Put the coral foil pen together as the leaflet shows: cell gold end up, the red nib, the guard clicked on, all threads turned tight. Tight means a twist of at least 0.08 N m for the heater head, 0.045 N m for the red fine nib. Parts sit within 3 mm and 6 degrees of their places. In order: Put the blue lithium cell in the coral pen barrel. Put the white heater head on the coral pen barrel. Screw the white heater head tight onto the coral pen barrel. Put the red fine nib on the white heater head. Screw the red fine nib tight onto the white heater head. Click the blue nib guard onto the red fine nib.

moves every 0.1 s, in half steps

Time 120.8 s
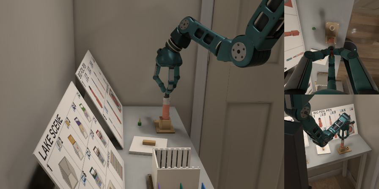C518 R525587531500600499589499454008t500488652i511506652m490506651e575538469

R498498499502584501500
R498498499502542501500
hold
Rt500508496i488492493m510494494
R500500500i488492493
Rt500504498i494496497m505497497
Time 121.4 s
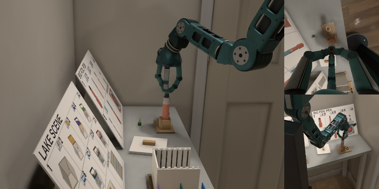C518 R525587531499600500573501431009t500487652i511506652m490506652e575539465

R500500500500498500500t500501500i499500500m501500500
R500500500500494500500t500499500i501500500m499500500
R500500500500490500500t500499500i501501500m499501500
R501500498498466499500t500498499i501501499m499501499
R501500498498430499500i502501499m498501499
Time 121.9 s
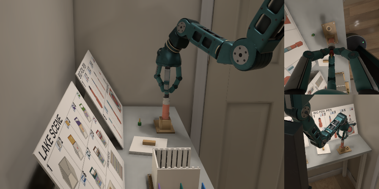C518 R525587531500600500580500440013t500485652i513508652m488507652e575539466

R502500501500402500500
R501500503500392500500
R499500502500390500500
R499498502500392500500
R499498502499392502500
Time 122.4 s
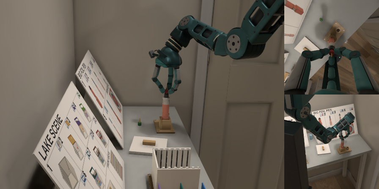C518 R525587531501600501596499528016t500484651i515508652m486508651e573532477

R499500502499392502500m500500501
R500500500500392500500t500499501m499500501
R500500500500392500500
R500498500498414499500i501500501
R498498499498456499500t500499500m499501500
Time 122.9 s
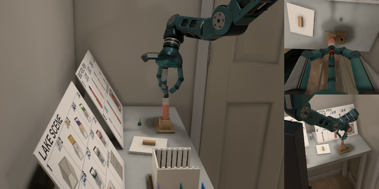C518 R525587531500600500535500594017t500483652i515509652m486508652e564518491

hold
hold
R500498500
hold
hold
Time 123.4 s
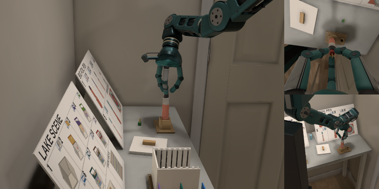C518 R525587531500600500530500595019t500482652i516509653m485509652e563516492

R498500503
hold
hold
hold
R500500500500502500500t500504500i495497499m504498500
R500500500500504500500
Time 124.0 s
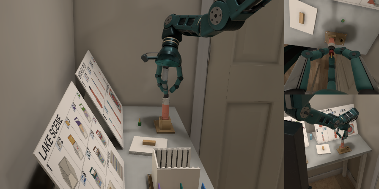C518 R525587531500600500531500595018t500483652i515508653m485509652e563515492

R500500500500508500500t500504500i495497500
R500502500500518500500i498499500m504498500
R500502500500552500500t500499500i501500500m504498500
R500502500500586500500t500503499i496498498m503498499
R501502498500606500500t500509496i489494494m508495495
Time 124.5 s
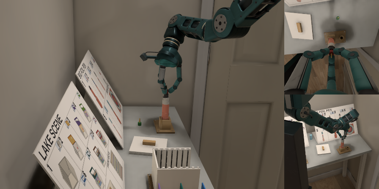C518 R525587532501600500562500578011t500485653i512507653m489506653e567522488

R501500498502610501500t500514493i483490490m514492491
R501500498502610501500t500515492i482489488m516491489
R500500500502608501500i483490489
R498500499502608501500i483490489
R499500497502608501500t500513493
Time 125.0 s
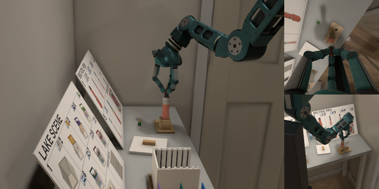C518 R525587532501600500600499492008t500487652i510506652m490506652e575535473

R499500497500608500500
R498500499500602500500
R497498501502564501500
R498500499502524501500
Rt500512494i486491491m512493492
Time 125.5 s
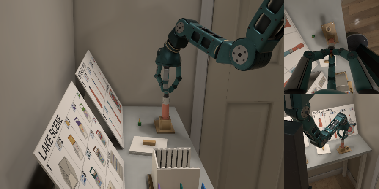C518 R525587531500600500573500431008t500487652i510506652m490506651e575539465

R500500500500500500500t500510495i489492493m509494494
Rt500507497i491494495m507496496
R501500498500498500500t500502499i497498499m503498499
R501500498500496500500t500499500i501500500m501500500
R500500500500492500500t500499500m499500500
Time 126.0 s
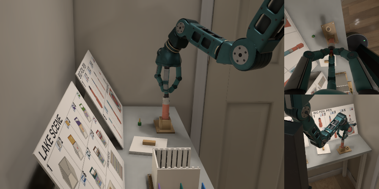C518 R525587531500600500573500432011t500485652i512507653m489506652e575539465

R500500500500482500500t500499499i501501499m499501499
R500500500498448499500t500498499i502501499m498501499
R500500500498414499500
R501500503500394500500
R502500501500392500500i502501500m499501500
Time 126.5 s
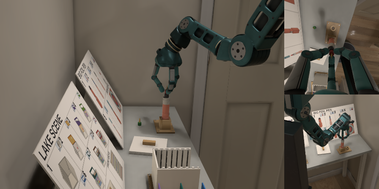C518 R525587531501600500598499480015t500483652i514508652m487507651e575536471

R499500502499392502500t500500501m498501501
R499498502499392502500i501501501
R499498502500392500500m498501501
R500500500500392500500
R500500500498390499500t500499500
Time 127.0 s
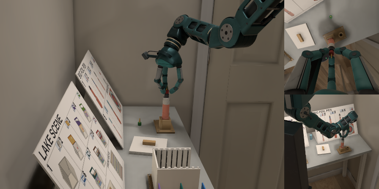C518 R525587531500600501571499570018t500483653i515509653m485509652e569525485

R500498500498398499500
R498496499500436500500
R498500499500476500500
R500500500500496500500
hold
